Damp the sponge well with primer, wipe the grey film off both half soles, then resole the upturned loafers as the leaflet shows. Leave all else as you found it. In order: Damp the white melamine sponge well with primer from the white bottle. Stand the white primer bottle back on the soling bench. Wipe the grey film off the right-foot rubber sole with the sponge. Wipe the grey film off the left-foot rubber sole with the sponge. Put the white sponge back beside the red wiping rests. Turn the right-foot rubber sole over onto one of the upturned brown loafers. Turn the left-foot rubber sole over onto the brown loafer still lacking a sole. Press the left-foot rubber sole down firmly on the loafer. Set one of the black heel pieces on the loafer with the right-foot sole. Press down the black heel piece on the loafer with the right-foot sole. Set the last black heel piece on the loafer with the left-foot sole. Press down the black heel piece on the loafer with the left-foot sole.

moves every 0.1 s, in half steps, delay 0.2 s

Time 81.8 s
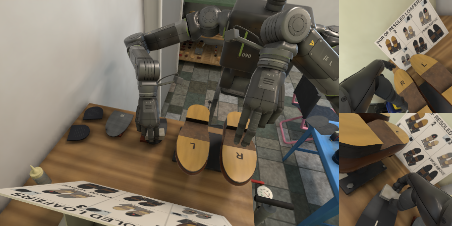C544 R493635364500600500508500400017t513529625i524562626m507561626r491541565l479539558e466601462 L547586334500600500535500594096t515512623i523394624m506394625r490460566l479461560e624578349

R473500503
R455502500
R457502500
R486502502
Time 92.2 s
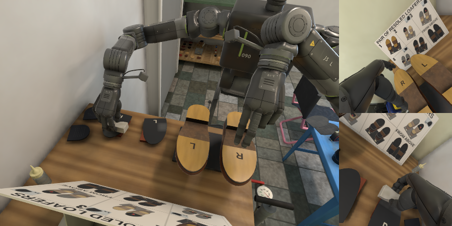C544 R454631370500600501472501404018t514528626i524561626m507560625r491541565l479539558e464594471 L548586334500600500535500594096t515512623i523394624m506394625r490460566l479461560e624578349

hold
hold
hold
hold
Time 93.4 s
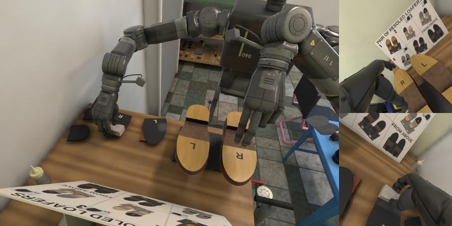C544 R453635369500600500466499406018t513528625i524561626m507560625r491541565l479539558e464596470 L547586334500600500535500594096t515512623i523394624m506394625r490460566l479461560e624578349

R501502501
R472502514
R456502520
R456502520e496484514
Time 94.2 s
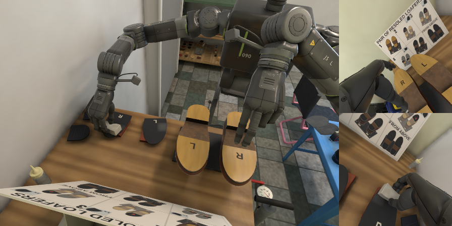C544 R450635370500600499466499406018t514529625i524562626m507561625r491541565l479539558e464594472 L547586334500600500535500594096t515512623i523394624m506394625r490460566l479461560e624578349

R517500504
R478502520
R456502529
R457502530
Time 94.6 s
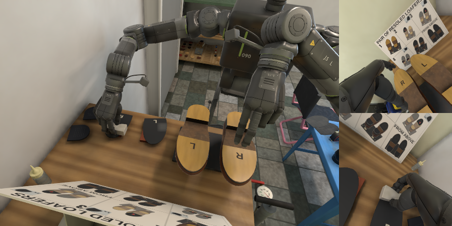C544 R452635371500600499467499406018t515529625i524562626m507561626r491541565l479539558e464594472 L548586334500600500535500594096t515512623i523394624m506394625r490460566l479461560e624578349

R491502516
R531502499
R554502492
R554500492
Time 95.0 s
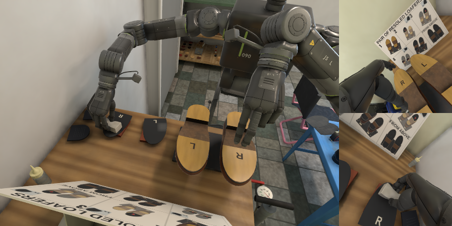C544 R449635374500600499466499406017t514529625i524562626m507561625r491541565l479539558e463592475 L547586334500600500535500594096t515512623i523394624m506394625r490460566l479461560e624578349

R517500504
R478502514
R455502521
R453502523
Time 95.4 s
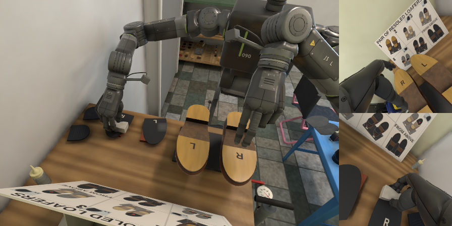C544 R453635374500600499467499406018t515529625i524562626m507561625r491541565l479539558e463592475 L548586334500600500535500594096t515512623i523394624m506394625r490460566l479461560e624578349

R479502513
R510502502
R527502495
R529500493
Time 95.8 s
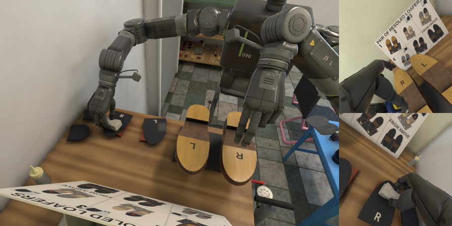C544 R448635376500600499467499406018t515529625i524562626m507561625r491541565l479539558e463591477 L547586334500600500535500594096t515512623i523394624m506394625r490460566l479461560e624578349

R513500499
R493502507
R480502510
R477500510
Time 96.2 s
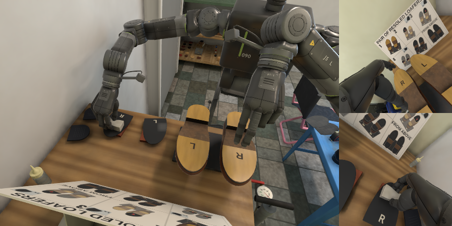C544 R449635375500600499467499406018t515529625i524562626m507561625r491541565l479539558e463591477 L548586334500600500535500594096t515512623i523394624m506394625r490460566l479461560e624578349

R487490509501498501500
R508480506501496501500
R549476501500488500500
R589480498500478500500
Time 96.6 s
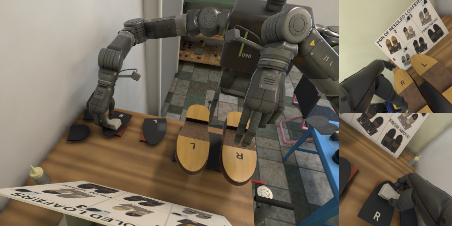C544 R447633377500600500468500405018t515528625i524562626m507561626r491541565l479539558e463590478 L547586334500600500535500594096t515512623i523394624m506394625r490460566l479461560e624578349

R612488497500472500500
R618492497500472500500
R621494497501472499500e499508487
R615494497501472499500
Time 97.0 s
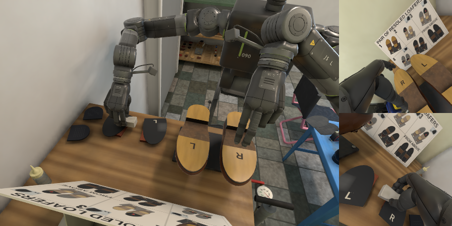C544 R472631376499600500488500401018t515528625i524562626m507561626r491541565l479539558e463590478 L548586334500600500535500594096t515512623i523394624m506394625r490460566l479461560e624578349

R602494498500474500500
R582496499500480500500
R547496501500488500500
R517496501
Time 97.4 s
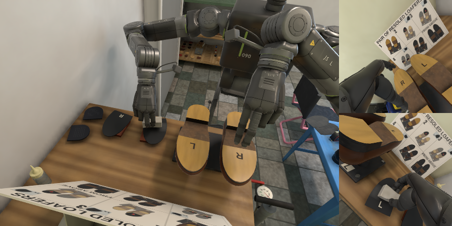C544 R491630375499600500505500400018t515528625i524562626m507561626r491541565l479539558e464594473 L548586334500600500535500594096t515512623i523394624m506394625r490460566l479461560e624578349

hold
hold
hold
hold
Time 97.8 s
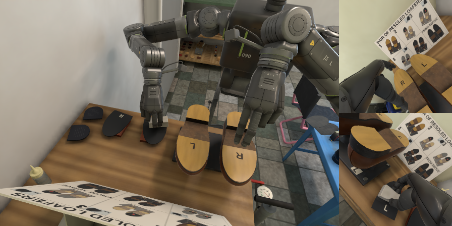C544 R492630375499600500506500400018t515528625i524562626m507561626r491541565l479539558e464594472 L547586334500600500535500594096t515512623i523394624m506394625r490460566l479461560e624578349

R503510497500500497500
R502524496
R503526497
R497518500
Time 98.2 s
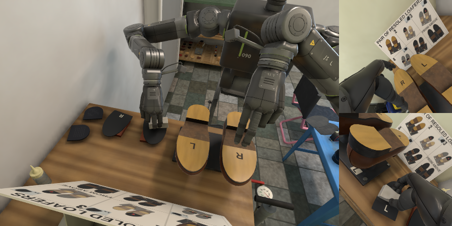C544 R492633375501600500506500400018t515528625i524562626m507561626r491541565l479539558e464595472 L547586334500600500535500594096t515512623i523394624m506394625r490460566l479461560e624578349

R476510500
R453506499
R439502498
R439500498
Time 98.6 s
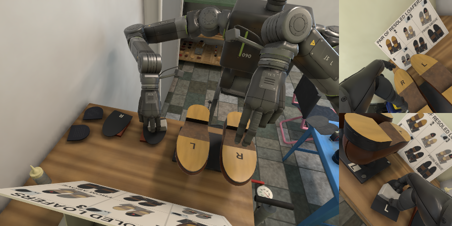C544 R488635374501600500506500400018t517529625i524562626m507561625r491541565l479539558e464595473 L548586334500600500535500594096t515512623i523394624m506394625r490460566l479461560e624578349

R463492501
R497484505
R545490511
R574498517
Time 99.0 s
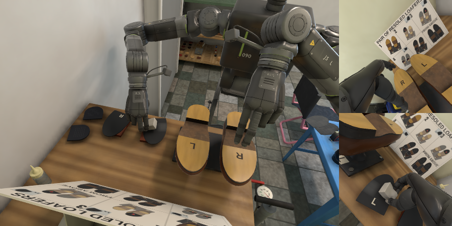C544 R481633374501600500506500400018t517529625i524562626m507561626r491541565l479539558e464593474 L547586334500600500535500594096t515512623i523394624m506394625r490460566l479461560e624578349

R564510515
R532516509
R497512503
R476506500
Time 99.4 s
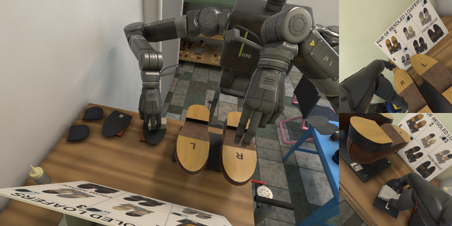C544 R491635376500600500506500400017t513529625i524562626m507561625r491541565l479539558e464594474 L548586334500600500535500594096t515512623i523394624m506394625r490460566l479461560e624578349

R465504497
R466502495
R490502498
R517502498
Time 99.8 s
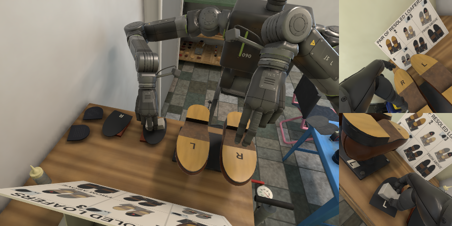C544 R486635375501600500506500400018t517528625i524562626m507560625r491541565l479539558e464594475 L548586334500600500535500594096t515512623i523394624m506394625r490460566l479461560e624578349

R531504499
R534502499
R511502498
R488502495
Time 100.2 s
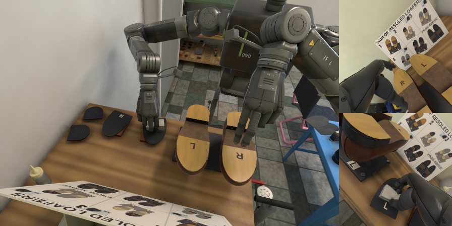C544 R490635375500600500506500400018t513528625i524561626m507560625r491541565l479539558e464595473 L547586334500600500535500594096t515512623i523394624m506394625r490460566l479461560e624578349

R471500494
R468502494
R489502497
R516502500
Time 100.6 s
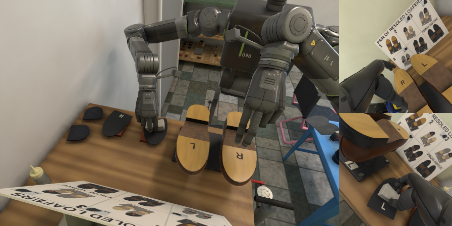C544 R486635374501600500506500400018t517528626i524562626m507560625r491541565l479539558e464595473 L548586334500600500535500594096t515512623i523394624m506394625r490460566l479461560e624578349

R531502499
R533502500
R510502502
R483500502
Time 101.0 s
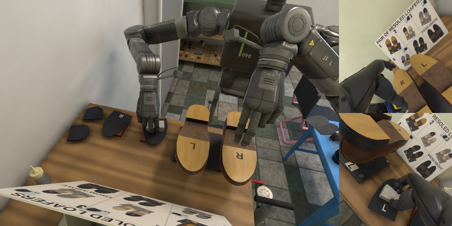C544 R491635374500600500506500400018t513528625i524561626m507560625r491541565l479539558e464597471 L547586334500600500535500594096t515512623i523394624m506394625r490460566l479461560e624578349

R466500504
R461500505
R469490504500502500500
R473478505500504500500
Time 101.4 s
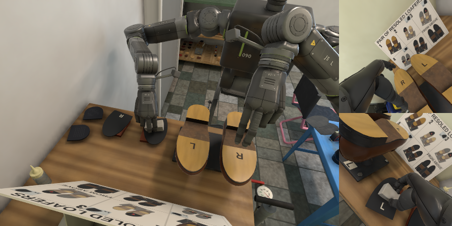C544 R486635374501600500506500400018t516528626i524562626m507560625r491541565l479539558e464595473 L548586334500600500535500594096t515512623i523394624m506394625r490460566l479461560e624578349

R448474517499512501500
R418474528499522501500
R399476534500528500500
R392480535500528500500
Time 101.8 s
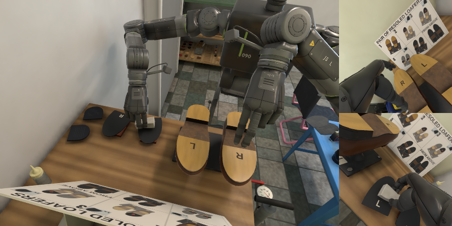C544 R474631377501600500497500400018t515528625i524562626m507561626r491541565l479539558e463589479 L547586334500600500535500594096t515512623i523394624m506394625r490460566l479461560e624578349

R392482535501528501500
R393482533501528501500
R409482530499526501500
R428486524499520501500
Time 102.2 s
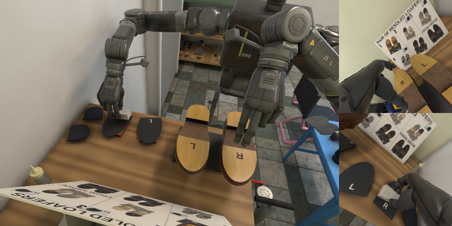C544 R447627385501600500474500403018t515528625i524562626m507561626r491541565l479539558e463581486 L547586334500600500535500594096t515512623i523394624m506394625r490460566l479461560e624578349

R459490515501512501500
R488494505501504501500
hold
R504498502
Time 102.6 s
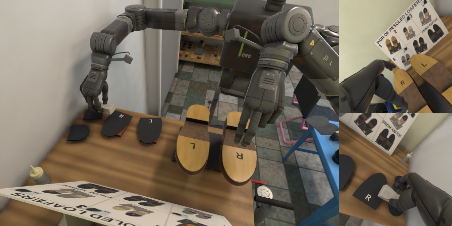C544 R439626388501600500467500406018t515528625i524562626m507561626r491541565l479539558e464579487 L547586334500600500535500594096t515512623i523394624m506394625r490460566l479461560e624578349

R504498502
hold
R504498499
R506498489500508500500
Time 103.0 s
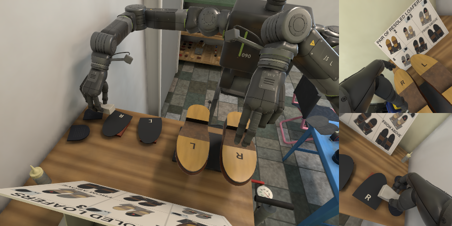C544 R440626388500600500467500406018t515528625i524562626m507561626r491541565l479539558e464579487 L547586334500600500535500594096t515512623i523394624m506394625r490460566l479461560e624578349

R510500475500518500500
R514502453500532500500e495544449
R519504435500544500500e496560423
R522504422500552503500
